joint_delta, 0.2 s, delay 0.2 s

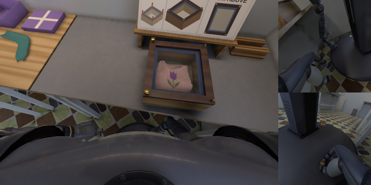R joints -1 6 -24 38 52 -65 -108, 124 -131 275, -41 -9 -91, -23 97 0, 4, tips 15 33 124, 16 58 126, 7 45 63, -10 42 56, -22 41 51. L joints -10 88 -65 136 16 -12 4, 144 236 598, 0 0 -100, -26 97 0, 28, tips 15 -25 125, 23 -68 126, 6 -69 126, -10 -40 66, -21 -39 60. Torso joints 540. Base. Head 0 66. Camera 110 0 1227, 41 0 -91, 0 -100 0

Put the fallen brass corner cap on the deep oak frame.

R492504499520498494510496t502512496i502488496m500500500r500501500l500500500 Lt500500500i500500500m500500500l499500499 B500500500 E501500
